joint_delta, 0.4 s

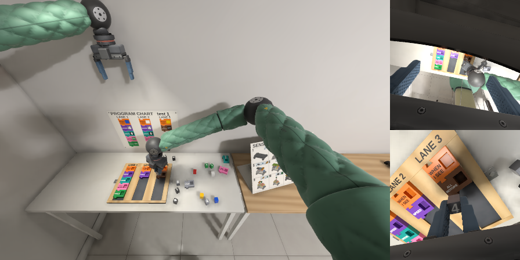R joints 86 6 -112 100 -98 63 -58, 596 224 81, -3 9 -100, -44 -90 -7, 19. L joints 121 55 -104 100 109 -98 44, 756 351 575, 0 0 -100, 0 -100 0, 110. Torso joints 751. Camera 151 6 760, 77 0 -63, 0 -100 0

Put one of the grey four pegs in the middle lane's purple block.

R472425518384557506199481 L500499500500500500502500
